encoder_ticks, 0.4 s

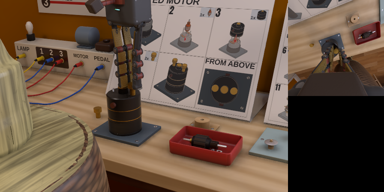R joints -2 -3 37 114 0 32 18, 435 14 133, 0 0 -100, -28 -96 0, 18. Torso joints 265. Camera -253 -459 411, 78 51 -36, 53 -85 -5
2027,2015,2470,3345,2049,2411,2252,18,265

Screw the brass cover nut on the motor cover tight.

2026,2015,2468,3345,2045,2415,2864,9,265
